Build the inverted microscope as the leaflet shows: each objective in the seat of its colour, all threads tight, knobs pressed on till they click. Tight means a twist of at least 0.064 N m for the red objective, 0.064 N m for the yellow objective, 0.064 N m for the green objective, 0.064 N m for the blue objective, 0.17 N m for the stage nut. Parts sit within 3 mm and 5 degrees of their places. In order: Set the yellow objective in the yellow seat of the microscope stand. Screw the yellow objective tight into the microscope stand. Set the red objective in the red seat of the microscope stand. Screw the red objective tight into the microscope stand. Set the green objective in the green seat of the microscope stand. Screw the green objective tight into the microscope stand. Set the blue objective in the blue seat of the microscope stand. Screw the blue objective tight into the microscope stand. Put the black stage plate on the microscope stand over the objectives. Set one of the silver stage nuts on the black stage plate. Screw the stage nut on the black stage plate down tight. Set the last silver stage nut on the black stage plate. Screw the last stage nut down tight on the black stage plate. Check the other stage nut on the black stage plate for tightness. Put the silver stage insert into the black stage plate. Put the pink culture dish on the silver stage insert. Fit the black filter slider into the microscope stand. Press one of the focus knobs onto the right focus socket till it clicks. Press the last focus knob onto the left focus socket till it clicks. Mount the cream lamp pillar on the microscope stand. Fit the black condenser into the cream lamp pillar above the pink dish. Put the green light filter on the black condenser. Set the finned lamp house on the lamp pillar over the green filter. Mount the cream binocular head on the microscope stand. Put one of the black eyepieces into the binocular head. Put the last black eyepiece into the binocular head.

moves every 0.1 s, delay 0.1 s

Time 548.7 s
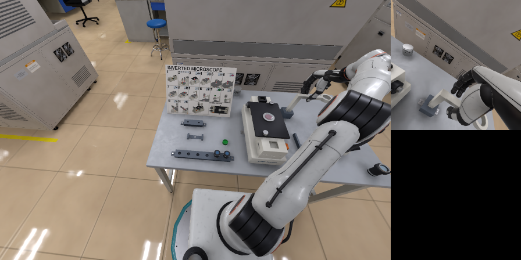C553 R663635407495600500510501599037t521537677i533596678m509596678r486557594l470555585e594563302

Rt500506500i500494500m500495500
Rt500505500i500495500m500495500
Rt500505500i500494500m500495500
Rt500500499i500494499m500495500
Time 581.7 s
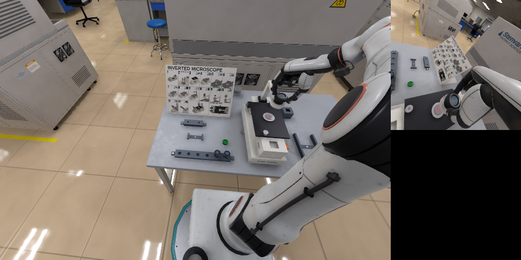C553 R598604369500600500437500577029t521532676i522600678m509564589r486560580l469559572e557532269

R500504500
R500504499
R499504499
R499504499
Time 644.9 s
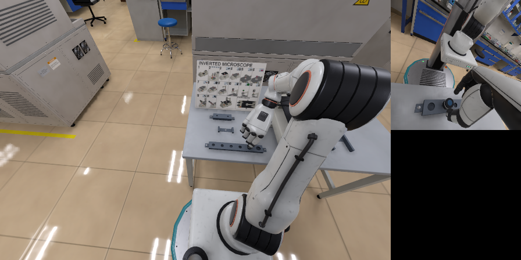C553 R576658349500600500443500418028t521532677i522601678m509562605r486557593l470556584e559540298

hold
hold
R500509499
R500518499
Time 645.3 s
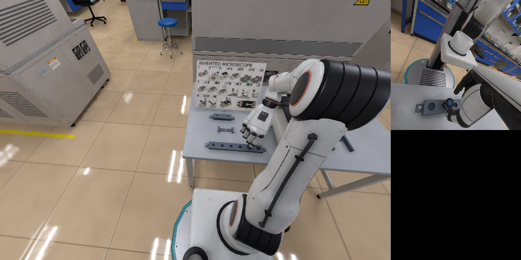C553 R576658349500600500443500418028t521532677i522601678m509562605r486557593l470556584e559540298

R500521498
R500516499500499499500
R500509499
R500502499501500500500
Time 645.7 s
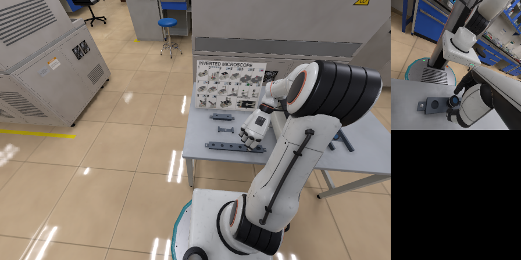C553 R576666349501600499443499418028t521532677i522601678m509562605r486557593l470556584e560543302

hold
Rt500504500i499496500
Rt500506500i499494500
Rt500506500i500494500
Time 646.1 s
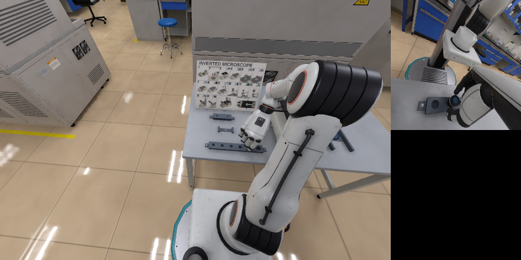C553 R576666349501600500443500418023t521535677i521598678m509562605r486557593l470556584e560543301

Rt500505500i500493500
Rt500504500i500493500
Rt500505500i500493500
Rt500505500i501493500
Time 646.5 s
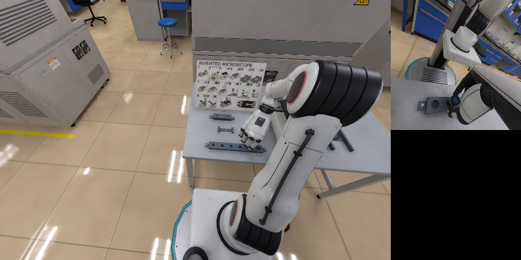C553 R576666349501600500443500418015t521540677i521591679m509562605r486557593l470556584e560543301

Rt500504499i501494498
Rt501512497i502487496m500500497r500501497l500500498
Rt502521494i503480493m500500495r500500496l501500496
Rt502524493i503478493r500500496l501501496
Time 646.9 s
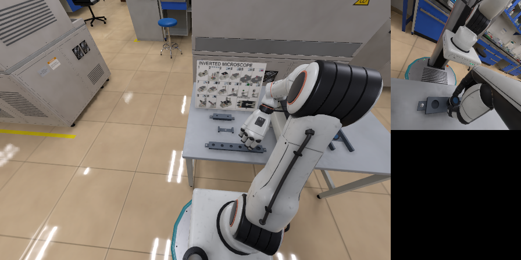C553 R576666349501600500443500418013t521541677i522588678m509562602r486557591l470556582e560543301

Rt502524493i503477493m500500495r500500496l501501496
Rm500500496r500500496l501501497
Ri504477492m500500496r500501496l500501497
Rt503524493m500500496r500501496l500501497
